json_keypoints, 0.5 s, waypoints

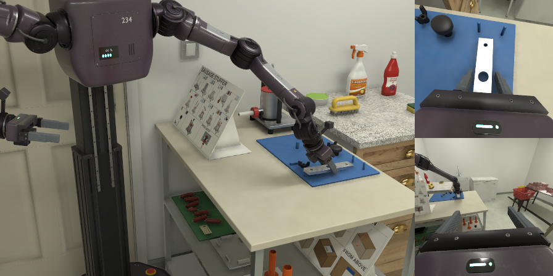R 340 -283 336, 54 83 -14, 84 -53 12, 110. L 491 642 25, 12 58 -81, 98 -20 0, 51. Base. Camera 1532 -673 821, -74 54 -39, 59 81 0
{"right": {"points": [275.1, -381.9, 352.8, 285.6, -248.1, 328.1, 394.8, -317.0, 343.1]}, "left": {"points": [477.5, 572.7, 122.0, 526.1, 634.7, 24.8, 456.7, 648.7, 24.8]}, "base": [0.0, 0.0, 0.000]}

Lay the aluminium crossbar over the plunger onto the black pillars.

{"right": {"points": [275.1, -381.6, 352.8, 285.6, -247.8, 328.1, 394.8, -316.7, 343.1]}, "left": {"points": [477.4, 572.8, 122.2, 514.7, 637.2, 25.1, 467.9, 646.6, 25.0]}, "base": [0.6, -0.3, 0.000]}
